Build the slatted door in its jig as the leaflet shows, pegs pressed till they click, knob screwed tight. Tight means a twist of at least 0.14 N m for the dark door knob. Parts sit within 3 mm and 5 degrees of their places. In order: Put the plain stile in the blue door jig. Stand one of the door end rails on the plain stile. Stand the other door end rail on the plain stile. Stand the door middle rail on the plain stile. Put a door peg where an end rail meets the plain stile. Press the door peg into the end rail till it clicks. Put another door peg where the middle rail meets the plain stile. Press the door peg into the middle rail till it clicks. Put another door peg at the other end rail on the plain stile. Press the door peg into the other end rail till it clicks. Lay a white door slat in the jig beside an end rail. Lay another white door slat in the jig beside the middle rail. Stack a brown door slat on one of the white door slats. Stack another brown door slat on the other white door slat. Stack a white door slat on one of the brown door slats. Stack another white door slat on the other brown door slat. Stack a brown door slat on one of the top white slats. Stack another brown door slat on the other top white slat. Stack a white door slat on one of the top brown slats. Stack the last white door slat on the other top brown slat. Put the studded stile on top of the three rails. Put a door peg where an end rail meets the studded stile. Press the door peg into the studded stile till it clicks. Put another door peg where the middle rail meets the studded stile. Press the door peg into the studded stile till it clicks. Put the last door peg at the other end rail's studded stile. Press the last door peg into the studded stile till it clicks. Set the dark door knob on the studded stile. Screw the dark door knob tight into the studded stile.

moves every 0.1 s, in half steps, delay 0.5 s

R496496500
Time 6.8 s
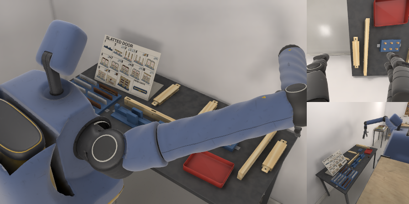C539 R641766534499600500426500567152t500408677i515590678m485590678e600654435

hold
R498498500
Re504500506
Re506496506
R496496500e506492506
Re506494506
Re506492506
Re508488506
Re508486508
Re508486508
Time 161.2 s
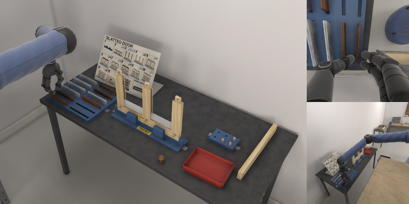C539 R353814656495600493440492421017t500480676i515519678m485519678e403684573

R494534496
R492544496498500500500e476528504
R494542498e476526504
R496534498
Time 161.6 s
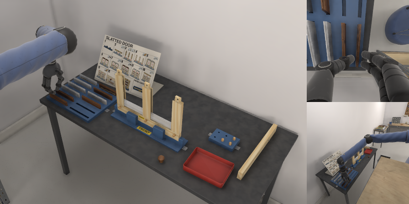C539 R354814656495600493440492421017t500480676i515519678m485519678e404684573

R498524498t500504500i500495500m500496500
R500510500t500505500i500494500m500495500
Rm500495500
R498498498t500505500i500494499m500495500
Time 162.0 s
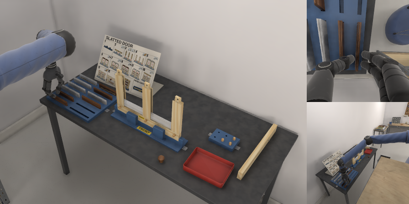C539 R353822656495600492440491421017t500480676i515519678m485519678e400689574

Rt500499500i500499499m500495500
Rt500503499i500497499m500498499
Rt500508496i500493497m500495497
Rt500514494i500490496m500492496
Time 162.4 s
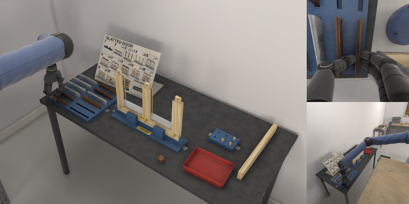C539 R353826656495600492440491421009t500483677i515514679m485515678e399691574

Rt500515494i500489496m500490496
Rt500514494i500489496
Rm500490496
hold
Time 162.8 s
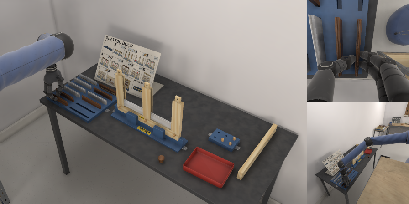C539 R353826656495600492440491421007t500484677i515513678m485513678e399691574

hold
R498472498
R498444498
R504414498
R510400494
R536396484
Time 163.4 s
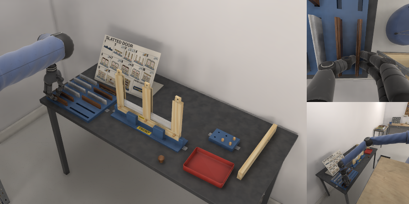C539 R353826656495600492440491421005t500485676i515512678m485513678e399691574

R566404470e566426470
R592416462e572412462
R602424456e574418458
R606428454498500500500e576436448
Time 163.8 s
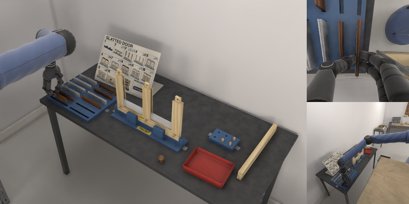C539 R354814655495600493440491421005t500485676i515512678m485513678e405682573

R606428454e572446444
R604426456
R604424458
R602426458500500498500
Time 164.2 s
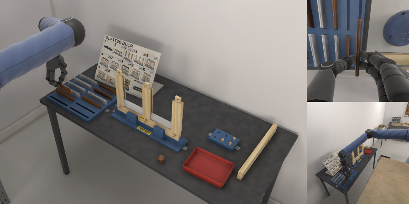C539 R366797651495600493440492421005t500485676i515512678m485513678e417669567

R602426456
R602426456
R602428456e540444442
R604428456e528422446
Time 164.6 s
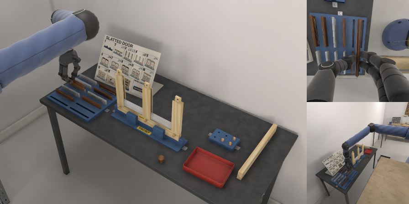C539 R388782641495600493440492421005t500485676i515512678m485513678e433656555

R604428456e524426446
R604430458
R606432458
R608430460
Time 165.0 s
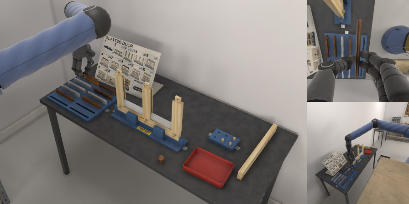C539 R412766632496600494440493421005t500485676i515512678m485513678e449642537

R606434460498498498500
R602440464e508464466
R594454468e496454478
R574482476e494470492
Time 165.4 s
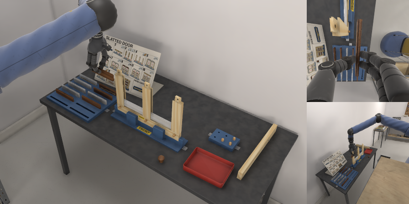C539 R435752623496600494440493421005t500485676i515512678m485513678e455629523

R550510484
R526528490
R508528496
R498516498
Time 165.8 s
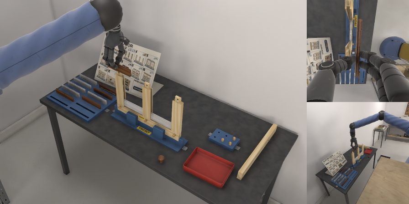C539 R455740616496600494440493420005t500485676i515512678m485513678e458623515

R496504498
hold
hold
hold
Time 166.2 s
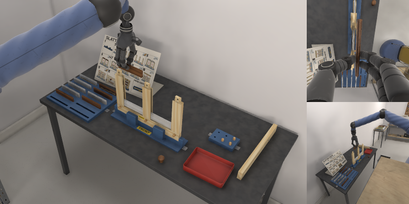C539 R467742612496600493440492420005t500485676i515512678m485513678e458621513

hold
R496496500
R494496500
hold
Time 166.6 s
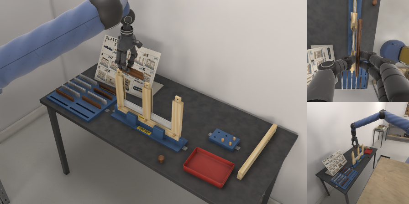C539 R467743612496600493440492420005t500485676i515512678m485513678e459621513

hold
hold
R504506510498502498500
R510516520496504496500
R508528520494502494500
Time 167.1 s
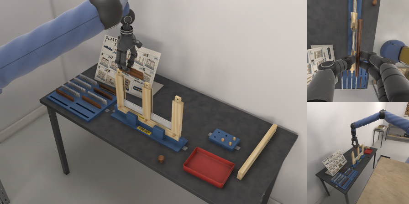C539 R467744612496600493440492420005t500485676i515512678m485513678e459621513

R502536512496502494500
R496536504498500494500
R496530498498500496500
R496518498
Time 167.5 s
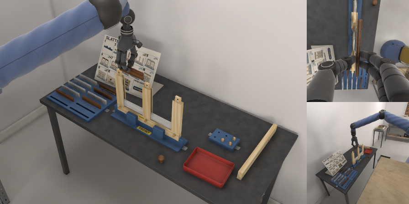C539 R469745614497600492439492421005t500485676i515512678m485513678e457623517

R496512498
R494508502
R494508502
R496508500504500502500
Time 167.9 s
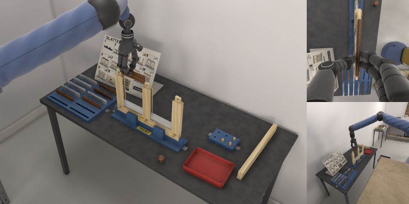C539 R469753615501599489439492422005t500485676i515512678m485513678e455627522

R500506498506500506500
R500502496506500506500
hold
R496496500
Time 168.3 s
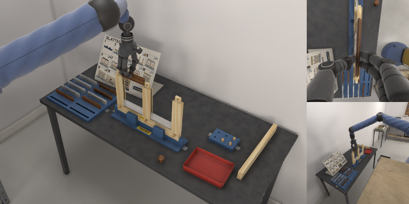C539 R469756616501599489438492422005t500485676i515512678m485513678e455629523

hold
R496500498
R498518498500500502500
R500540496
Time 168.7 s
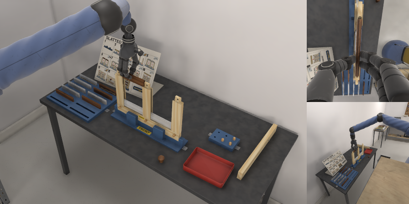C539 R469757615497600492439492421005t500485676i515512678m485513678e458630520

R500566496e500544518
R498582498502500500500e502552516
R496590502e506574514
R496590500e508590512
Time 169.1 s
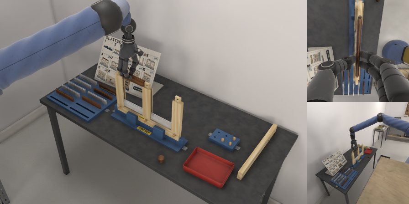C539 R469759616497600492439492421005t500485676i515512678m485513678e458632520

R496582498e504582512
R498572498e498562514
R496554498
R496536498
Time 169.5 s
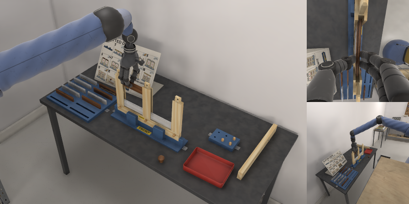C539 R469773615496600492439492421005t500485676i515512678m485513678e458638522

R498522500
R498516500
R496508498
hold
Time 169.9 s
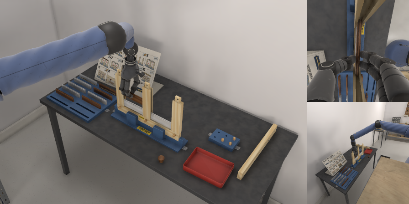C539 R469791615496600492439491421005t500485676i515512678m485513678e459654524

hold
R498496500
Rt500510496i500492497m500492497
Rt500503499i500497499m500497499
